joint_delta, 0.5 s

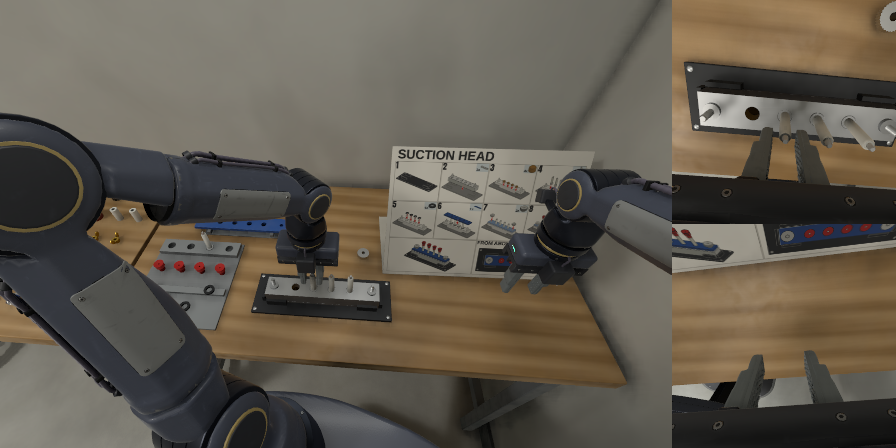R joints -20 19 -10 99 -18 67 1, 438 -183 141, 0 0 -100, 29 -96 0, 40. L joints -3 11 7 120 -24 57 42, 349 198 86, -3 -1 -100, 29 -96 0, 22. Torso joints 446. Base. Camera 46 28 632, 63 24 -74, 36 -93 0

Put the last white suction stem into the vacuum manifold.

R500501500499500500500500 L542418468433520596370503 B500500500
